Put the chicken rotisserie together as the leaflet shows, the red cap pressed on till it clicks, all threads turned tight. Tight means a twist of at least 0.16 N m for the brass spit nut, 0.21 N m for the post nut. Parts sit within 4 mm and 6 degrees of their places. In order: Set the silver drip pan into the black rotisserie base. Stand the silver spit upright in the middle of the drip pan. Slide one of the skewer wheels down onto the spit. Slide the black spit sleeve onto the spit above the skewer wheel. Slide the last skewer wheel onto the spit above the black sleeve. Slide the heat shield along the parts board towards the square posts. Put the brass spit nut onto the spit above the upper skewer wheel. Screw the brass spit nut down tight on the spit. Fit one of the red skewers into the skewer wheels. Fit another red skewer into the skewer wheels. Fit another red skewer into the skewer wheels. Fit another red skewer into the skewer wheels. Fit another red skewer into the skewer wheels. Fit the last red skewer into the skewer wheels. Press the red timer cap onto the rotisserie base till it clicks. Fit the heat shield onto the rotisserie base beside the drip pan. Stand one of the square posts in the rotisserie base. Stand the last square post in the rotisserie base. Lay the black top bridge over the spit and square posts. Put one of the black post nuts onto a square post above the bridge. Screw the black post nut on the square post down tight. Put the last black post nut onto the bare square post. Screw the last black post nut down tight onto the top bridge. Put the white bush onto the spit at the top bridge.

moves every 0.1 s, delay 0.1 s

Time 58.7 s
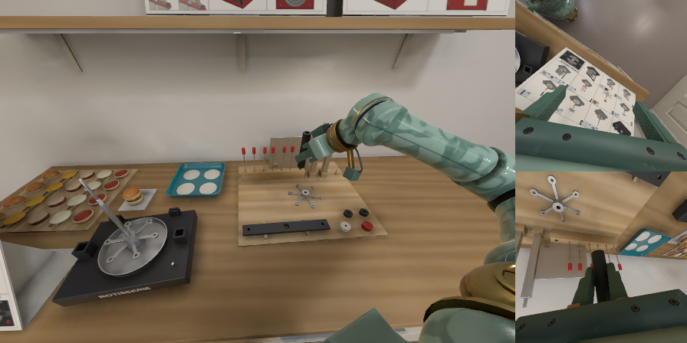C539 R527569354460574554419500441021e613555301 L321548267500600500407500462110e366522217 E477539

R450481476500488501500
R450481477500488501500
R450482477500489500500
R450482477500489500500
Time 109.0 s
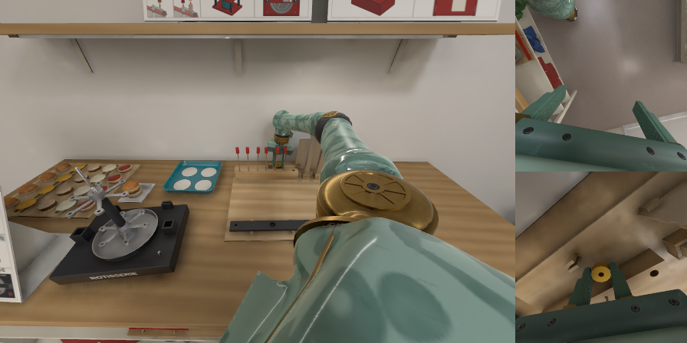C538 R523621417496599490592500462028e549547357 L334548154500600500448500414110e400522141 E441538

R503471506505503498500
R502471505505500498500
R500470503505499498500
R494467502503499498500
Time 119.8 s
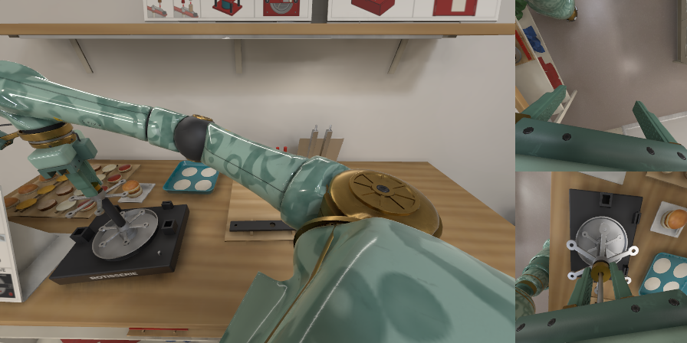C538 R400572327500600499466501594028e469540331 L334548154500600500448500414110e400522141 E441538

R501500500501552500500
R501500500501553499500
R500500500500553500500
R500500500500553500500
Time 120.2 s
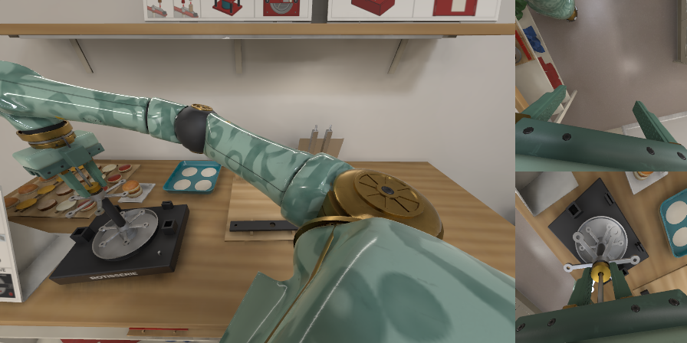C538 R400572327500600500541500591028e470535332 L334548154500600500448500414110e400522141 E441538

R500500500500553500500
R500500501500553500500
R500500501500553499500
R500500501500553499500
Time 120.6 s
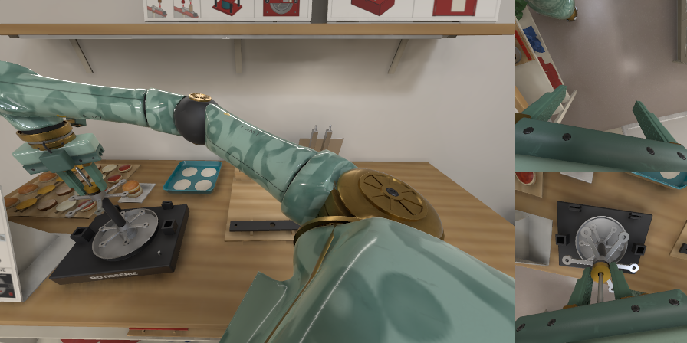C538 R399572327500600500594501535028e471531333 L334548154500600500448500414110e400522141 E441538

R501499501500553500500
R501499501500553500500e502485499
R501499501500552499500
R501499501500552499500
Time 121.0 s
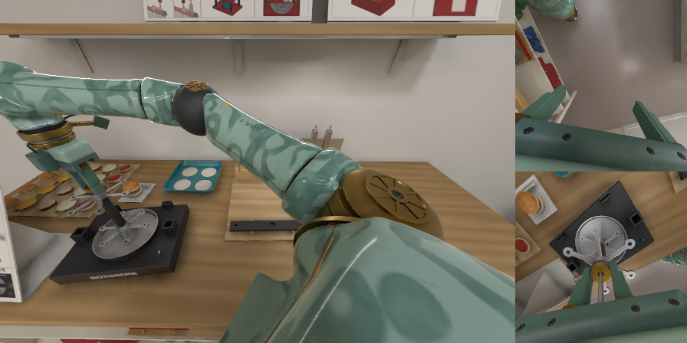C538 R399572327500600500591500458028e472526332 L334548154500600500448500414110e400522141 E441538

R501499501500553500500
R501499501500553500500
R501499500500553499500
R501499500500553499500
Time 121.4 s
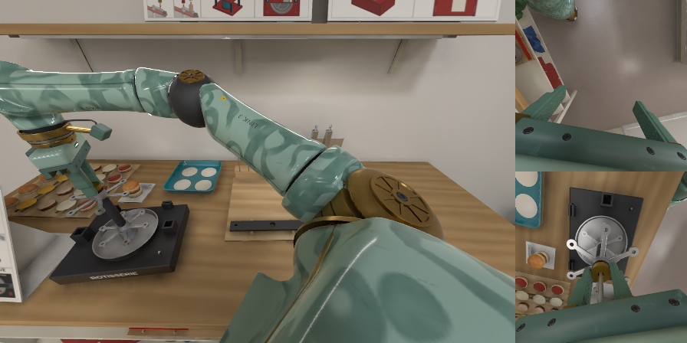C538 R399572327500600500535500406028e472521331 L334548154500600500448500414110e400522141 E441538

R501499500500553500500
R502499500500553500500e502496500
R502499500500553500500
R502499500500552500500e500500501
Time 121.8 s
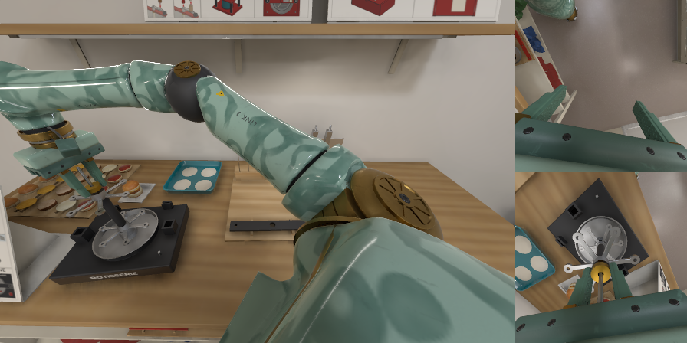C538 R399572327500600500458500409028e472518330 L334548154500600500448500414110e400522141 E441538

R501499500500552500500e500502501
R501499500500553500500
R501499500500553500500e499498499
R502499500500553500500e499502502
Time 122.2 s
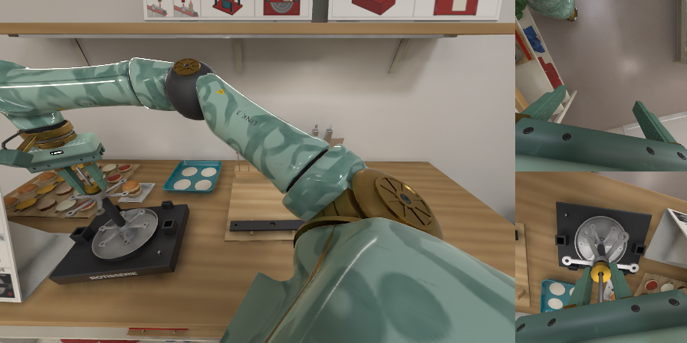C538 R400572327500600500406500466028e473517330 L334548154500600500448500414110e400522141 E441538

R502499500500553500500
R501499499500551500500
R501499499500544500500
R501499499500535500500
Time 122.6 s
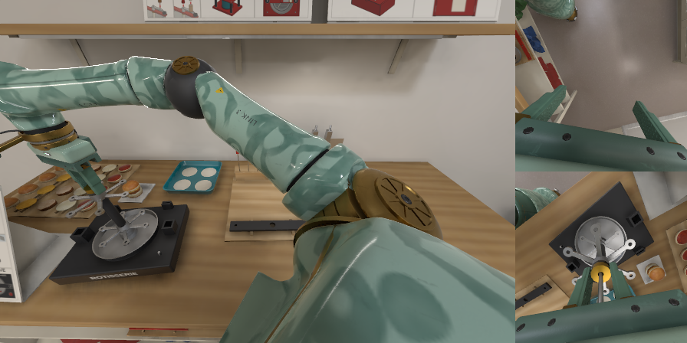C538 R400573327500600500408500540028e473516329 L334548154500600500448500414110e400522141 E441538

R501499500500520500500
hold
hold
R501499500500500500511
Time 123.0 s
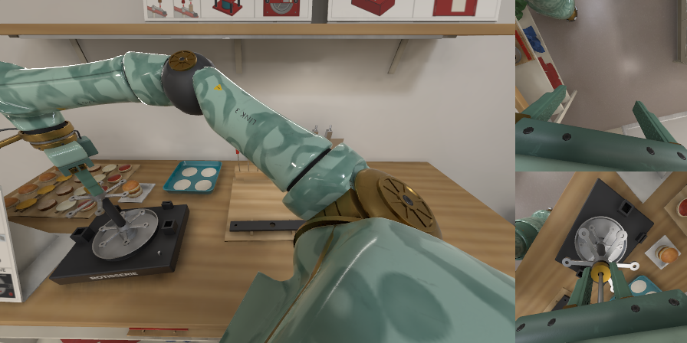C538 R400573327500600500421500561028e473514328 L334548154500600500448500414110e400522141 E441538

hold
hold
hold
R500500500500498500500
R500500500500487500500
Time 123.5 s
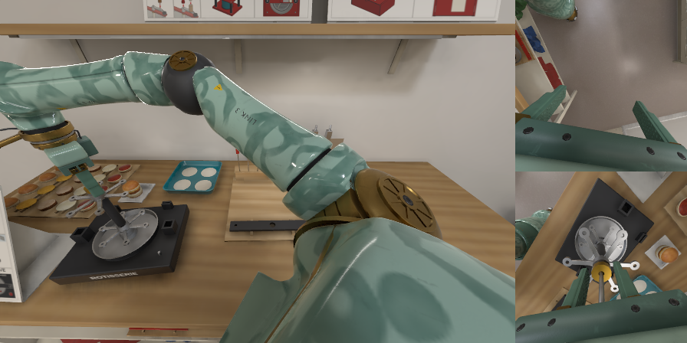C538 R400572327500600500421500561039e473514329 L334548154500600500448500414110e400522141 E441538

R500500500500474500500
R501500500500461500500
R501500500500453500500
R501499500500449500500
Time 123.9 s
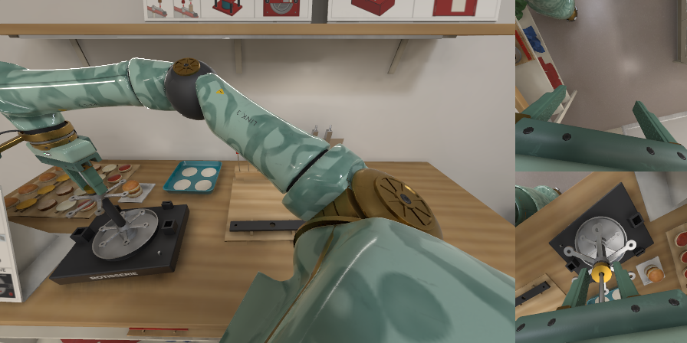C538 R400572327500600500402500521039e473517330 L334548154500600500448500414110e400522141 E441538

R500499500501448500500
R500500500501448500500
R500500500500449500500
R501500500500449500500
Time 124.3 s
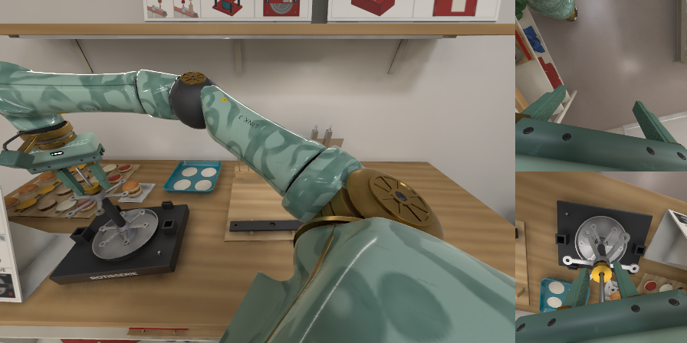C538 R400572327500600500415500447039e472522332 L334548154500600500448500414110e400522141 E441538

R501500500500448500500
R500500500500448500500
R500500500500448500500
R500500499500448500500
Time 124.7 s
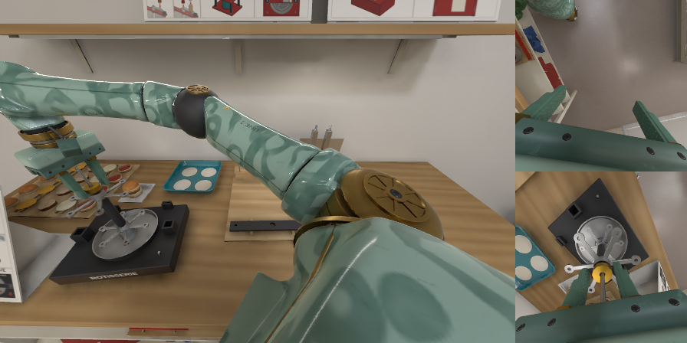C538 R399572327500600500477500403039e472527333 L334548154500600500448500414110e400522141 E441538

R500499499500449500500
R501500499500449500500
R501500500501448500500
R501500500501448500500
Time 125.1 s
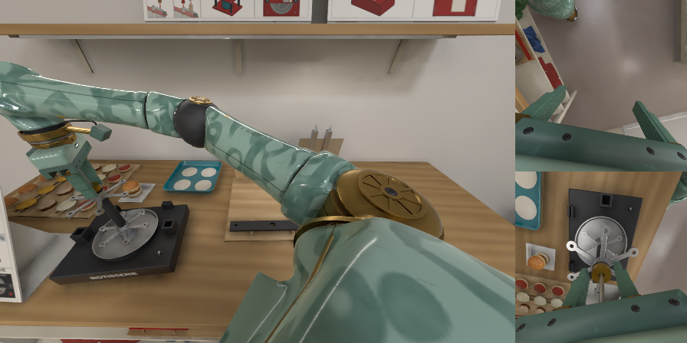C538 R399572327500600499551500414039e471532333 L334548154500600500448500414110e400522141 E441538

R501500499500448500500
R501500499500449500500
R500499500500449500500
R500500499500448500500
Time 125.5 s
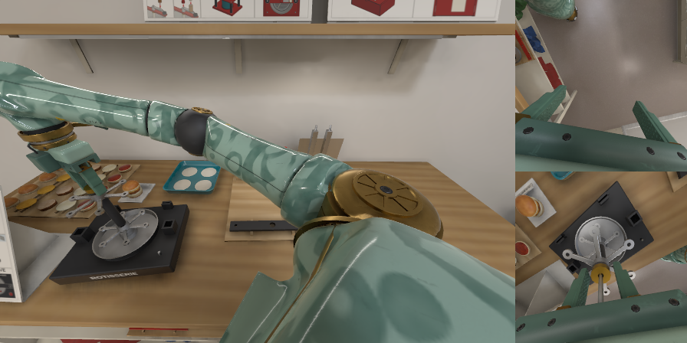C538 R400572327500600500596500474039e470537332 L334548154500600500448500414110e400522141 E441538

R501500499500448500500
R501500500500448500500
R501499500500450501500e499504500
R501499500500457501500e501500502
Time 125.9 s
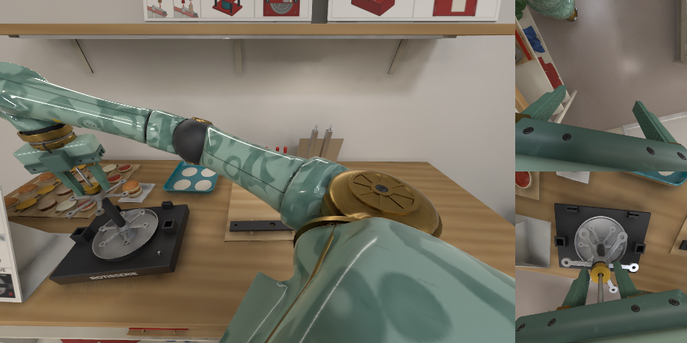C538 R400573327500600499587500549039e468541331 L334548154500600500448500414110e400522141 E441538

R501499500500467500500
R501499500500481500500e500498500
hold
hold
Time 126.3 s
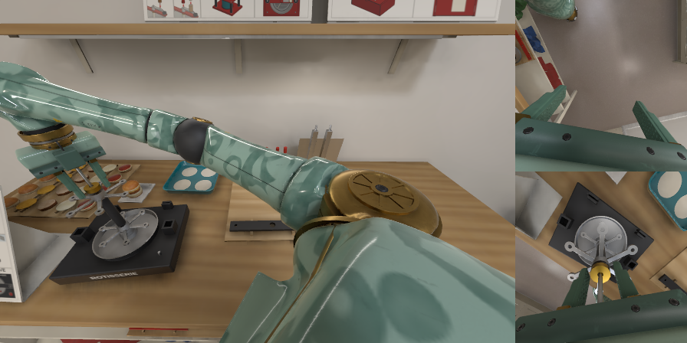C538 R400572327500600500561500579039e468541331 L334548154500600500448500414110e400522141 E441538

hold
R500500500500500500460
hold
hold
hold
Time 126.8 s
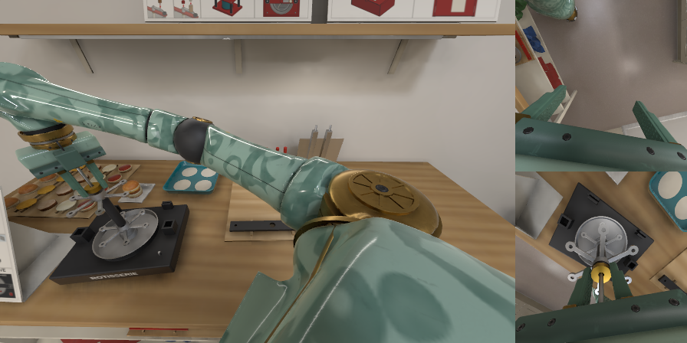C538 R400573327500600500561500579028e468541331 L334548154500600500448500414110e400522141 E441538

R501500500500503500500
R501500500500514500500
R501500500500528500500
R501500500500542500500
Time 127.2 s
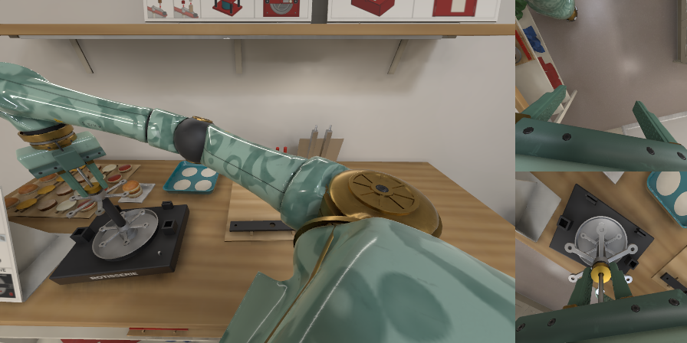C538 R400573327500600500567500574028e469540331 L334548154500600500448500414110e400522141 E441538

R500500500500551500500
R500500501500555500500
R501500501500556500500
R501500500500557500500
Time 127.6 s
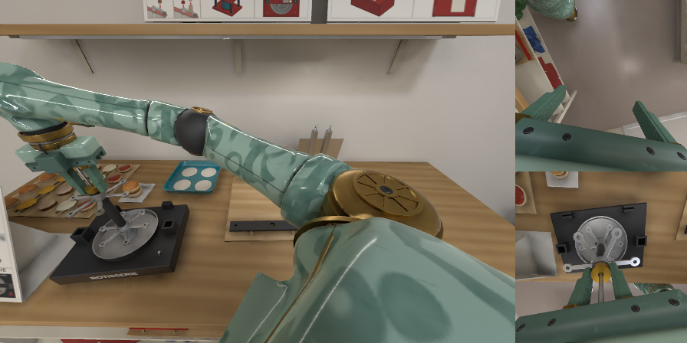C538 R399573327500600500599500512028e470536332 L334548154500600500448500414110e400522141 E441538

R501500501500557499500
R501499501500556499500
R501499501500556500500
R501499500500556500500
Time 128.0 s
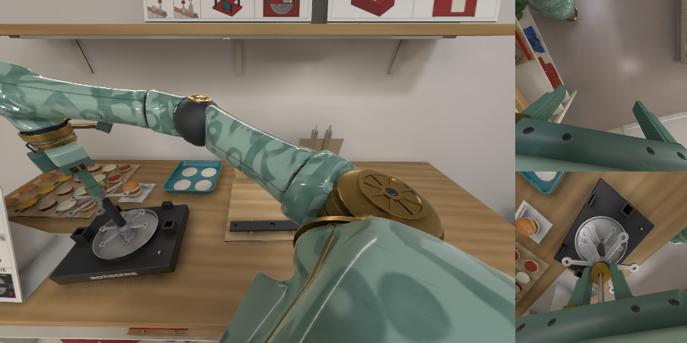C538 R399573327500600500575500434028e471531333 L334548154500600500448500414110e400522141 E441538

R501499500500556500500
R501499500500556500500
R501499500500557500500
R501499500500556500500
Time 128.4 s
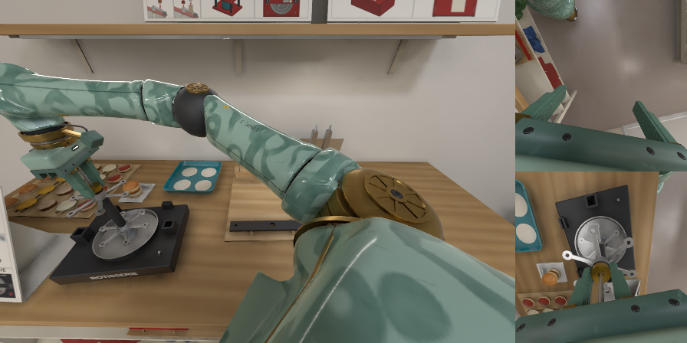C538 R399573327500600500501500400028e472526332 L334548154500600500448500414110e400522141 E441538

R501499500500556500500
R501499500500556500500
R501499500500556500500
R501499500500557500500
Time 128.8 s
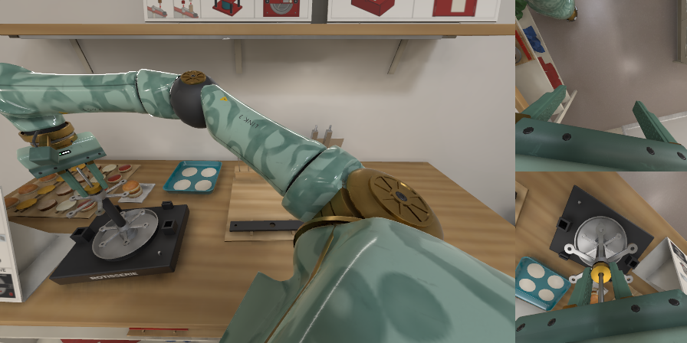C538 R400573327499600500427499432028e472521331 L334548154500600500448500414110e400522141 E441538

R501499500500557499500
R501499500500556499500
R501499500500554500500
R502499500500547500500
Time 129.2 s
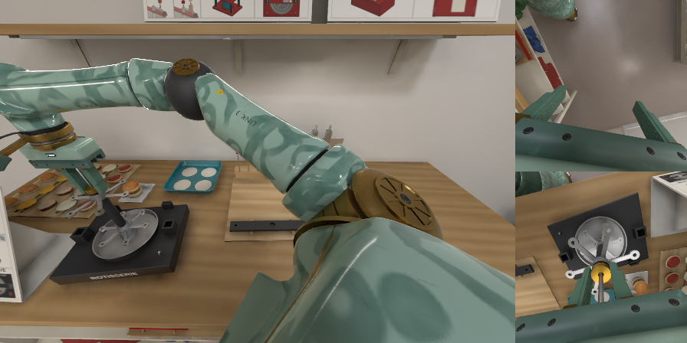C538 R399573327500600500400500510028e472516329 L334548154500600500448500414110e400522141 E441538

R501499500500536500500
R501499500500521500500
hold
hold
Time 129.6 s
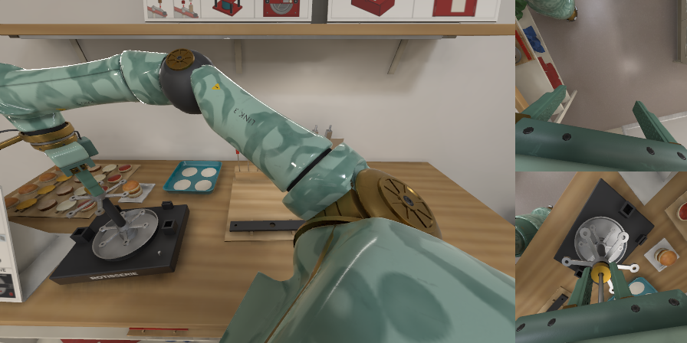C538 R400573327500600500420500559028e473514328 L334548154500600500448500414110e400522141 E441538

hold
R501499500500500500512
hold
hold
